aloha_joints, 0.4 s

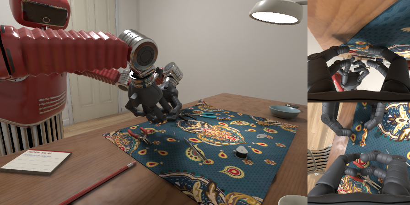R joints 114 64 -92 102 -65 69 -115, 583 -249 41, 12 52 -84, 87 -47 -16, 0, tips 0 0 147, 18 11 108, -18 11 108, -18 -11 108. L joints 87 -2 -55 55 -82 78 37, 616 -188 23, -24 -76 -60, 97 -23 -11, 40, tips 19 28 130, 18 -28 131, -18 -28 131, -18 28 131. Torso joints 186. Camera 593 -757 222, 0 97 -25, 100 1 2
[1.522, -0.035, -0.956, 0.968, -1.423, 1.361, 0.650, 0.31, 0.019, 0.028, 0.130, 0.018, -0.028, 0.131, -0.018, -0.028, 0.131, -0.018, 0.028, 0.131, 1.983, 1.117, -1.603, 1.775, -1.136, 1.198, -2.000, 0.00, 0.000, 0.000, 0.147, 0.018, 0.011, 0.108, -0.018, 0.011, 0.108, -0.018, -0.011, 0.108, 0.186]

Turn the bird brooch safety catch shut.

[1.520, -0.034, -0.958, 0.970, -1.424, 1.360, 0.649, 0.32, 0.019, 0.028, 0.131, 0.018, -0.027, 0.131, -0.018, -0.027, 0.131, -0.018, 0.027, 0.131, 1.978, 1.030, -1.638, 1.667, -1.026, 1.184, -1.947, 0.00, 0.000, 0.000, 0.147, 0.018, 0.012, 0.109, -0.018, 0.011, 0.109, -0.018, -0.011, 0.108, 0.184]
